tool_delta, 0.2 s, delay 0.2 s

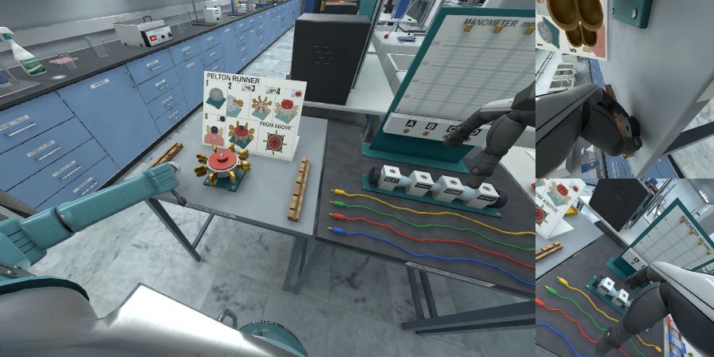R 354 220 251, 0 100 0, 34 0 94, 96, tips 15 -12 123, 21 106 124, 4 106 125. L -381 497 445, -70 71 12, -18 -1 -98, 24, tips 16 -20 124, 15 -74 126, 6 -44 70. Base. Camera 1367, 0 74 68, 100 0 0

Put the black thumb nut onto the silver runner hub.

Rt500500500 L496500497498516498505t499503500i499498499m500500503 B500500500
